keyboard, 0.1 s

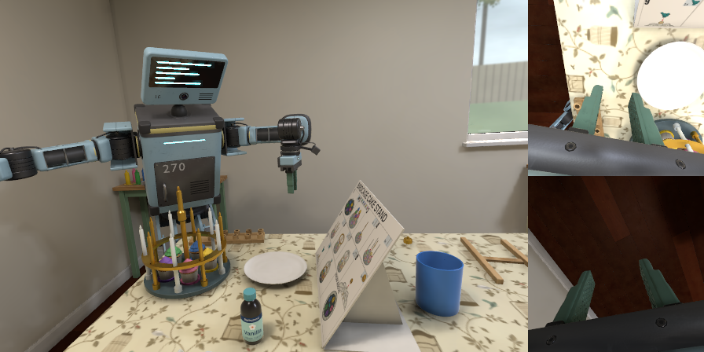R -783 319 616, 0 100 1, 93 1 -38, 56. L 85 236 960, 0 100 3, -35 3 -94, 32. Base. Camera 470, -1 19 98, 100 6 0

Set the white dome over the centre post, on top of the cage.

B 3 -17 3.5
